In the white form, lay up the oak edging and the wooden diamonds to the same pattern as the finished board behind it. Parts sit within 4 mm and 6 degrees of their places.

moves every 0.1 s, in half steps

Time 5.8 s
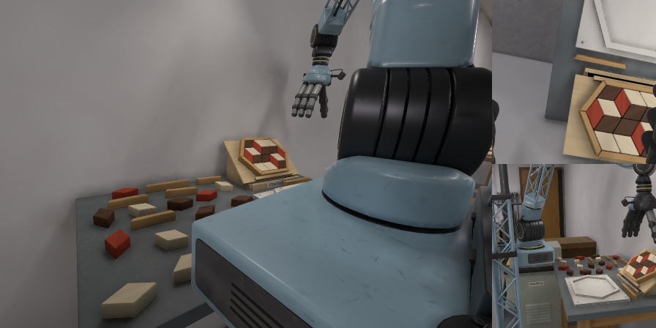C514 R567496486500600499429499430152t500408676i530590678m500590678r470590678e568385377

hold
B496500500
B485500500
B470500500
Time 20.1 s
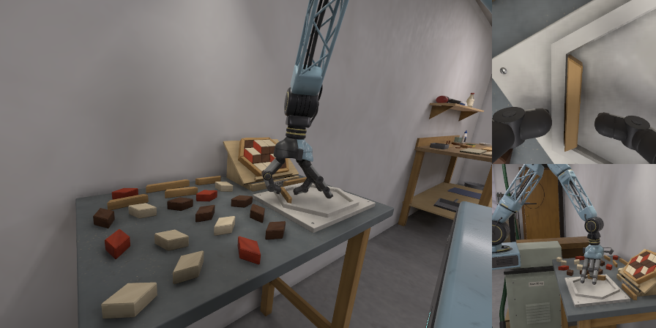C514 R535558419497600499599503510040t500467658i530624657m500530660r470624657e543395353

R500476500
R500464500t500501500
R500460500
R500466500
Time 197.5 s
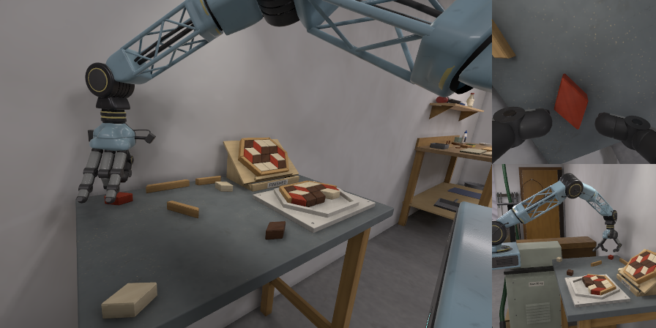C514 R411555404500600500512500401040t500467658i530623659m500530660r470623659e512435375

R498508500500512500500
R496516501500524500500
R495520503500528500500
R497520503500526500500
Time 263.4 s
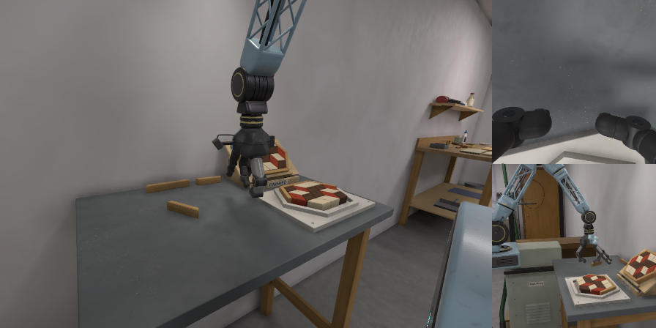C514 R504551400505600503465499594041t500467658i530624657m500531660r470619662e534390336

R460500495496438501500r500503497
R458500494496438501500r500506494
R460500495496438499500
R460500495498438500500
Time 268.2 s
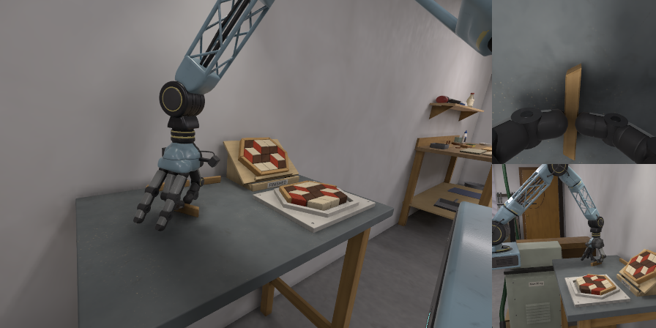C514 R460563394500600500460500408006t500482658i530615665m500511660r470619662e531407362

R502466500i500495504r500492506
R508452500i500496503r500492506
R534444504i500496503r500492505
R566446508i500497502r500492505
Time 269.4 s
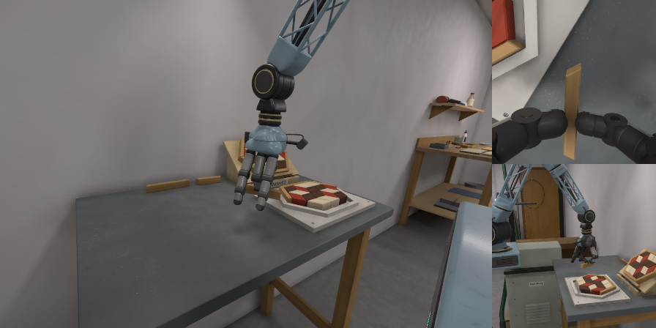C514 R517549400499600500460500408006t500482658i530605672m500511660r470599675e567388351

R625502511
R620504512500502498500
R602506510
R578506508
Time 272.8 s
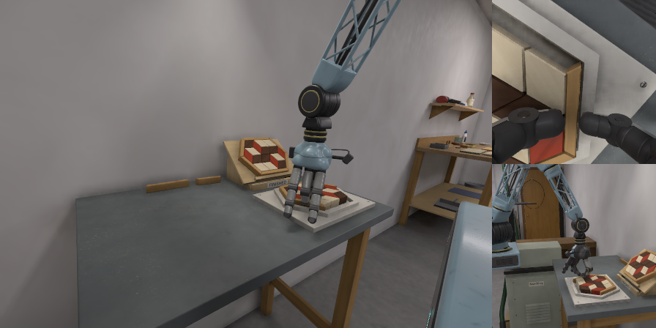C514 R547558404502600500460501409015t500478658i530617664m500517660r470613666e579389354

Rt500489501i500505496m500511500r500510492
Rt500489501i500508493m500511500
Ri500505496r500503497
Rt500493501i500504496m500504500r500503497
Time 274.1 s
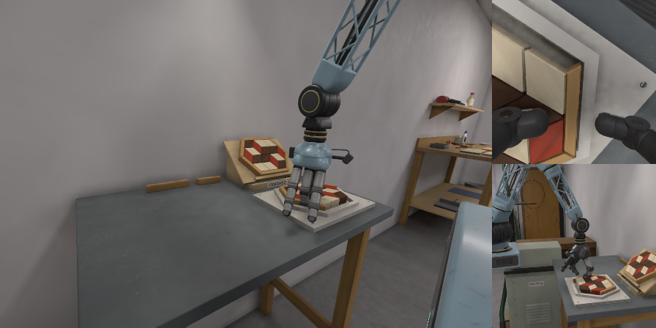C514 R547558404502600500460501409042t500465658i530625657m500530660r470625657e579389354

hold
R500496500
R500488500t500501500
R500476500
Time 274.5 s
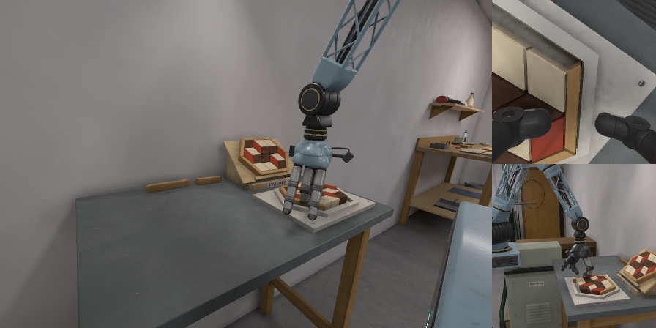C514 R547556404502600500460501409041t500467658i530625657m500530660r470625657e580388353

R500464500
R500460500
R500466498
R500478500
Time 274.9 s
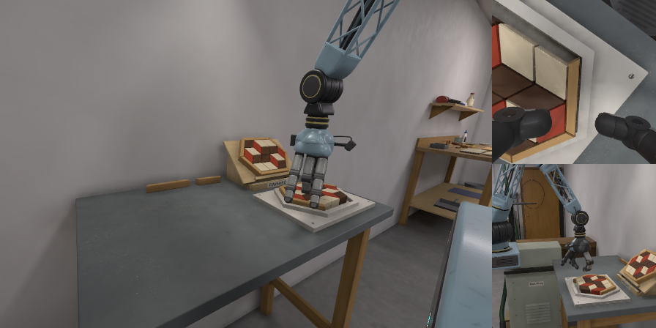C514 R547548404502600500460501409040t500467658i530625657m500530660r470625657e581385347

R500490500
hold
hold
hold
R493500502t500497500m500503500
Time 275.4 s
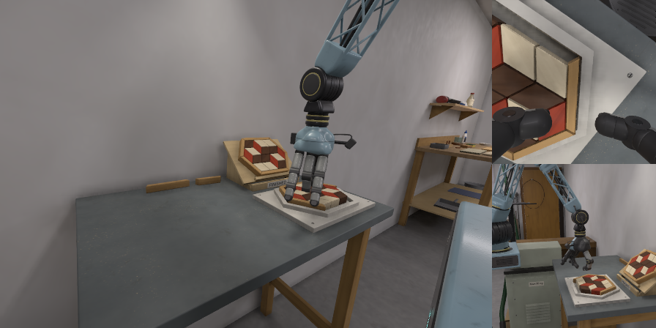C514 R547548404502600500460501409040t500467658i530625657m500530660r470625657e582384346

R483500504502504500500t500494504m500507504
R465500510501508502500t500491509m500510509
R447500514503510503500t500489513m500507511
R427500522503516505500t500490514m500505511
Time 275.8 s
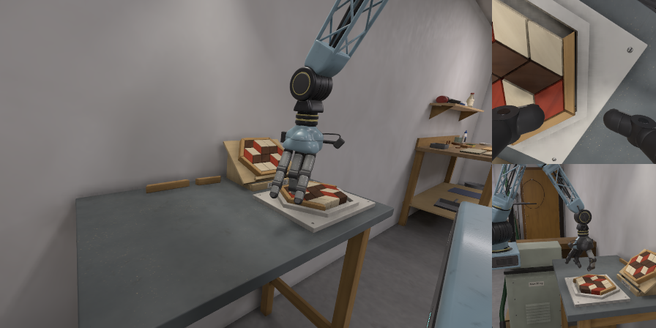C514 R538548406500600502454502411061t500456669i530625657m500541670r470625657e578385347

R408498525505520505500t500490509m500510509
R392498530507522506500t500490505m500513506
R379500533506524508500t500490501m500514503
R375500534506526510500t500489500m500513501
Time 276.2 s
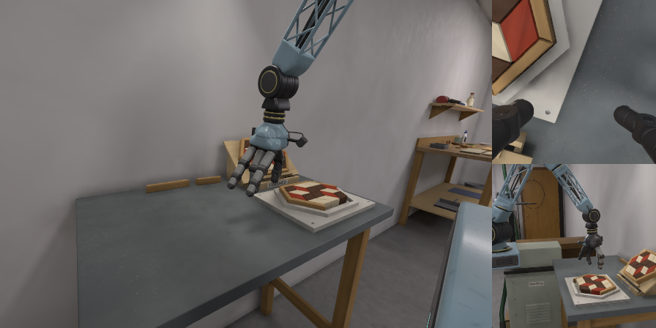C514 R513548413497600506438502421089t500443676i530625657m500555678r470625657e567389353

R377498534506526510500t500488499m500512500
R377496534506526510500t500488500m500512500
R375498534506526510500t500487500m500511500
R377500534506520508500t500487500m500511500
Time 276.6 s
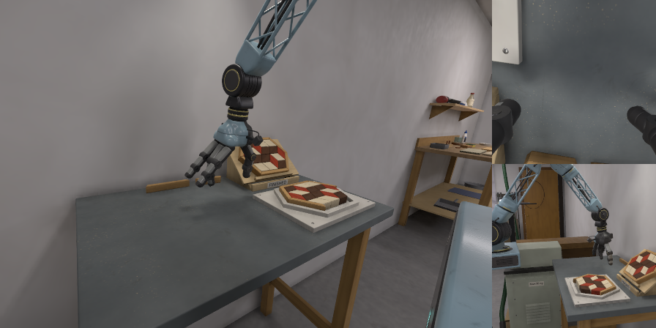C514 R486547421492599510424501435118t500429676i530625657m500570679r470625657e553395357

R377498534504514507500t500489500m500511500
R376498536503508505500t500488500m500511500
R376500536t500487500m500511500
R375504534t500488500m500511500
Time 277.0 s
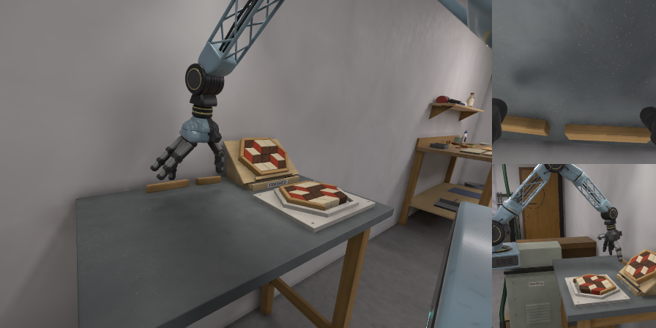C514 R459547428491599512421500439147t500414676i530625657m500585678r470625657e537404363

R379506533t500494501m500508500
R398510529t500497500
R423514523t500497500m500501500
R451512517t500497499
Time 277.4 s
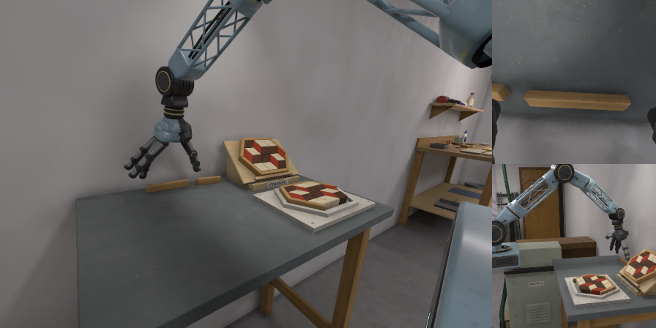C514 R438550434491599512421500439152t500408676i530625657m500591678r470625657e524417368

R472508512
R488504505
hold
hold
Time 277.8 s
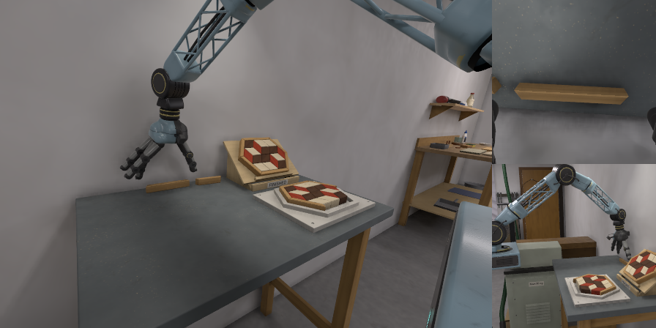C514 R436551435491599513421500439152t500407676i530625657m500591678r470625657e521420369

hold
R500516500
R500532498
R500544498
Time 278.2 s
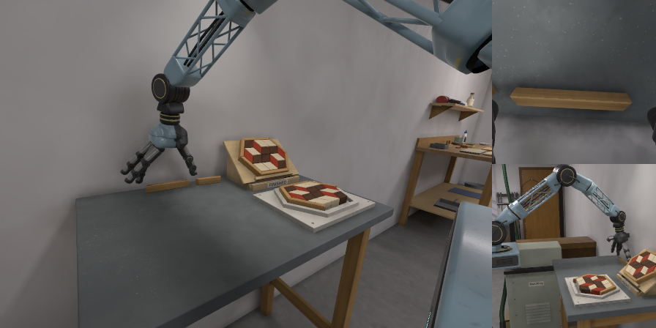C514 R436555435491599513421500439152t500407676i530625657m500591678r470625657e520421369

R500544498
R500532500
R500518500
hold
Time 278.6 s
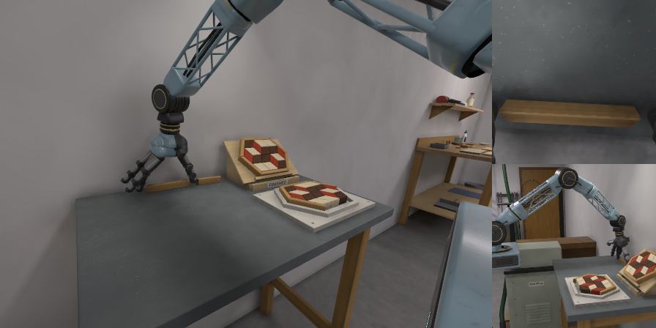C514 R436561435491599513421500439152t500407676i530625657m500591678r470625657e519424371

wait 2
Rt500504500m500496500
Rt500507500m500493500
Rt500510500m500491500
Rt500510499m500490499
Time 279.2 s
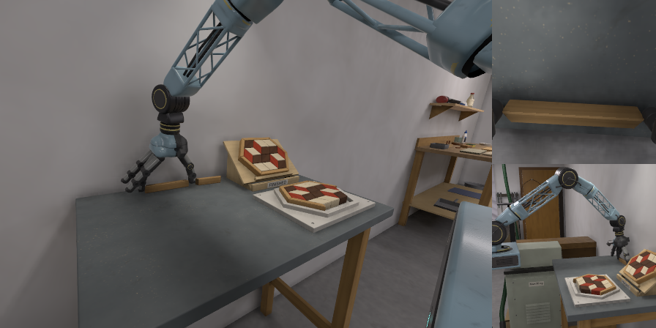C514 R436561435491599513421500439149t500412676i530625657m500585679r470625657e519424371

Rt500501501m500499501
Rt500501502i500496503m500493503r500497503
Rt500504503i500493506m500488505r500493506
Ri500493506m500489503r500493506
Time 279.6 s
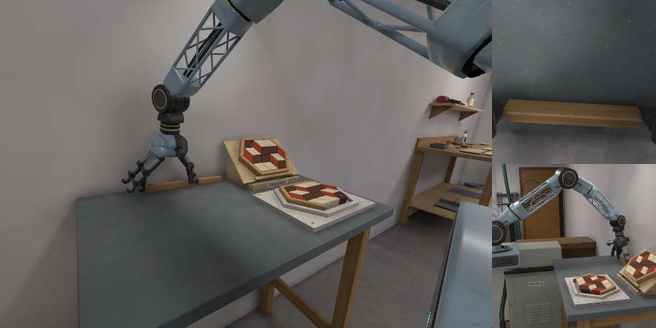C514 R436561435491599513421500439147t500413676i530621660m500583679r470622659e519424371

R500496500t500508502i500492506m500490502r500492506
R502490500i500492506r500492506
R502474500i500492506r500492506
R504458499i500492505r500492505
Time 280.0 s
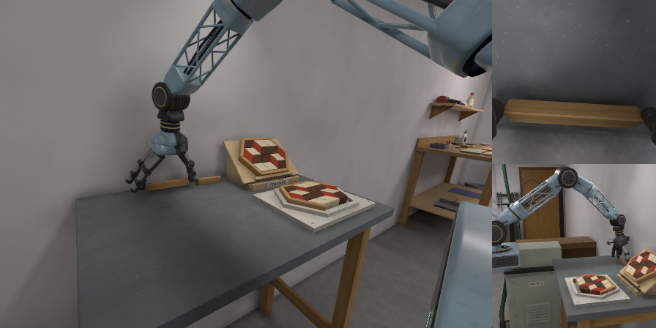C514 R436560435491599513421500439146t500414676i530613666m500583678r470614666e519423371

R520452493498490500500t500506502i500492505r500492505
R548460487499470498500i500492505m500489503r500492505
R574474485499454498500i500492505r500492505
R589488480499446498500
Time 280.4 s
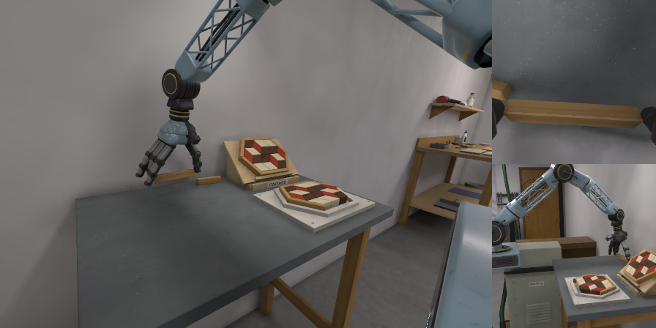C514 R445551432489599510435501424146t500414676i530602673m500583678r470603673e530415370

R598498478499442498500
R600502479496440499500
R598504478498440500500
R595508480498442500500
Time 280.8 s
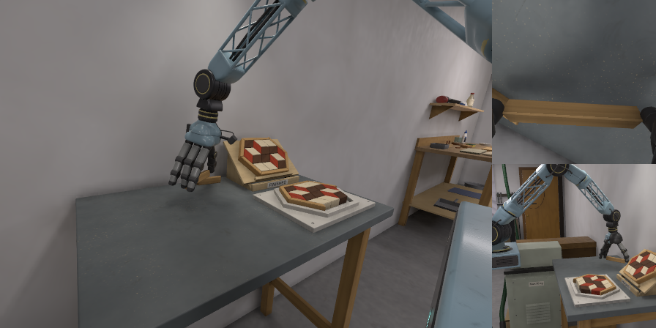C514 R466551428487599504474501403146t500413676i530599675m500583679r470600675e551409374

R587510480498446501500
R572514484498456501500
R554514488500468502500
R533510491500480500500
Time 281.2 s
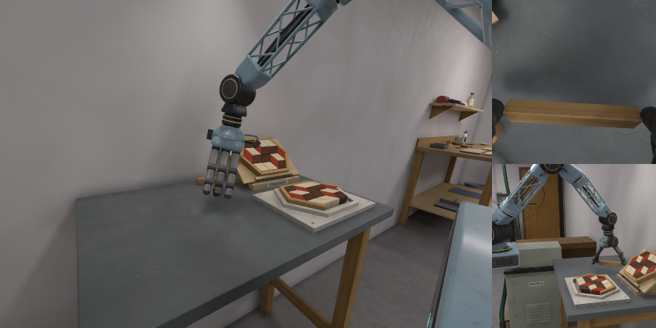C514 R482553424484599499508501400146t500413676i530599675m500583679r470600675e566408377

R518504494498488500500
hold
hold
R500500500
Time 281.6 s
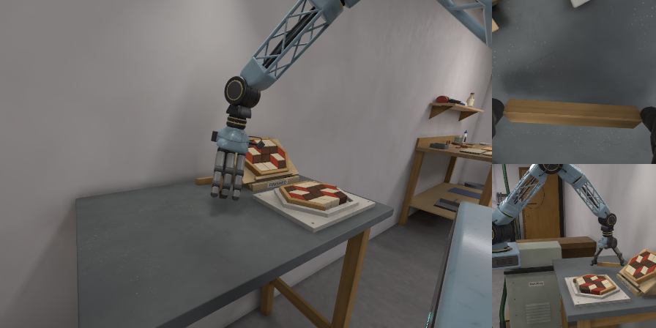C514 R484554423484599498514500401146t500413676i530599675m500583679r470600675e569408378

hold
R500506500499502504500t500506501m500492502r500500499
R500520500498500510500t500505501i500500499m500493502r500501499
R501530502497500512500i500502499
